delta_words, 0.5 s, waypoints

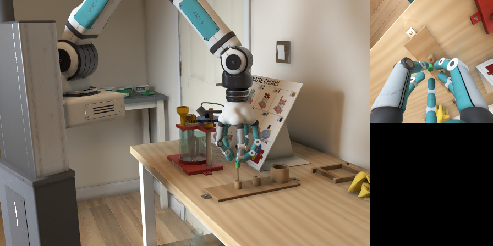R 133 330 1075, 0 100 0, 93 0 35, 30, tips 0 -23 147, 22 -7 147, 13 19 146, -13 19 147, -21 -7 147. Base. Camera 1285, -1 22 98, 100 3 0

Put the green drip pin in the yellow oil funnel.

R down 21 near 1 cw 1 close 19t500510500i491503500m495493500r506491500l509504500 B500500500
